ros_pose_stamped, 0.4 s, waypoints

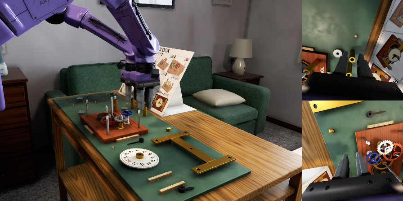R 562 -77 890, 0 0 -100, -100 0 0, 22. L 621 122 854, -1 0 -100, 100 1 -1, 28. Base. Camera 109 -820 1179, 52 80 -30, 84 -54 3
right_pose: {position: {x: 0.5616, y: -0.0768, z: 0.8899}, orientation: {x: 0.708, y: -0.706, z: 0.001, w: 0.001}}
right_gripper: {position: 0.0223}
left_pose: {position: {x: 0.6206, y: 0.1220, z: 0.8539}, orientation: {x: -0.704, y: -0.710, z: 0.002, w: 0.002}}
left_gripper: {position: 0.0281}
base: {forward: 0.0000, left: 0.0000, turn_left: 0.000}

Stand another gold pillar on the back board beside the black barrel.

right_pose: {position: {x: 0.5613, y: -0.0768, z: 0.8901}, orientation: {x: 0.711, y: -0.703, z: -0.001, w: -0.002}}
right_gripper: {position: 0.0283}
left_pose: {position: {x: 0.6202, y: 0.1220, z: 0.8485}, orientation: {x: -0.703, y: -0.712, z: 0.000, w: 0.003}}
left_gripper: {position: 0.0001}
